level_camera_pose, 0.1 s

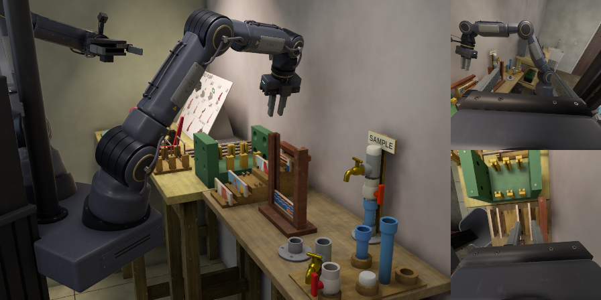R 144 331 1416, -12 94 32, 94 0 34, 22. L -311 136 1418, 63 7 -78, -77 -10 -63, 110. Base. Camera 592, -1 30 95, 100 3 0
R536583604488594532594500534022 L422534605563507422423490437110 B500500500

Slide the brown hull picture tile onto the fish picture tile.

R536594611488594532594500534022
